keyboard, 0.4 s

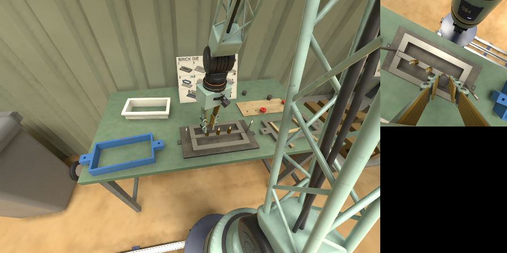R 92 537 486, 0 100 1, -89 0 -46, 32. Base. Head -11 48. Camera 648, 0 74 67, 100 0 0

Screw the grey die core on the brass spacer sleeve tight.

> d1 z18
